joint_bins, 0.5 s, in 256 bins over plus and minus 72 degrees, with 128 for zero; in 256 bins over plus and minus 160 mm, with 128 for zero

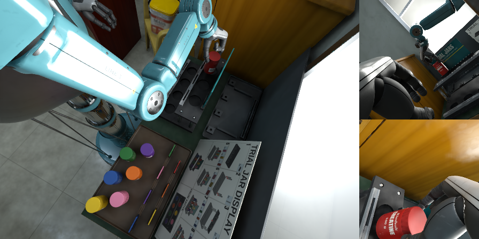R joints 20 13 -26 93 -9 -79 25, 496 -223 1091, -3 -26 -97, 100 -8 -1, 29, tips 15 17 124, 15 76 125, 6 45 63. L joints -26 50 -33 111 2 19 18, 246 141 1080, 42 -51 -75, -48 57 -67, 22, tips 15 -28 125, 21 -65 125, 4 -65 126. Torso joints 609. Base. Camera 85 -481 1578, 27 24 -93, 79 -61 7

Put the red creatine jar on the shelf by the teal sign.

134 126 127 114 129 136 128 36 128 128 128 128 128 128 128 128 128 128 128 128 128 128 128 128 58 128 128 128 128 128 128 128 128 128 127 128 128 128
